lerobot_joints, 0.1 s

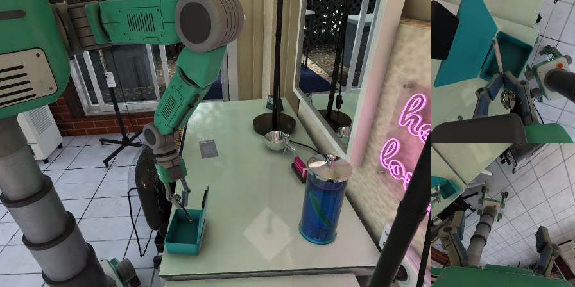R joints 152 10 42 116 -32 -54 56, 387 -105 495, 0 0 -100, 0 -100 0, 116. L joints 98 15 -1 136 -10 56 -21, 269 316 111, 32 -8 -94, -22 -97 1, 6. Torso joints 477. Base. Camera 786 36 657, -66 55 -52, 67 74 -7
{"right_j1.pos": 152.2, "right_j2.pos": 10.4, "right_j3.pos": 41.7, "right_j4.pos": 115.6, "right_j5.pos": -32.4, "right_j6.pos": -53.5, "right_j7.pos": 56.2, "right_grip.pos": 100, "left_j1.pos": 97.8, "left_j2.pos": 15.3, "left_j3.pos": -1.0, "left_j4.pos": 135.9, "left_j5.pos": -10.0, "left_j6.pos": 55.9, "left_j7.pos": -21.4, "left_grip.pos": 5, "t1.pos": 476.7, "forward.pos": 0.0, "left.pos": 0.0, "turn_left.pos": 0.0}

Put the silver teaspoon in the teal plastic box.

{"right_j1.pos": 152.3, "right_j2.pos": 10.3, "right_j3.pos": 41.8, "right_j4.pos": 115.6, "right_j5.pos": -32.3, "right_j6.pos": -53.5, "right_j7.pos": 56.2, "right_grip.pos": 100, "left_j1.pos": 99.3, "left_j2.pos": 12.7, "left_j3.pos": 0.2, "left_j4.pos": 134.0, "left_j5.pos": -9.6, "left_j6.pos": 52.9, "left_j7.pos": -22.2, "left_grip.pos": 0, "t1.pos": 476.7, "forward.pos": -0.1, "left.pos": 0.1, "turn_left.pos": 0.0}
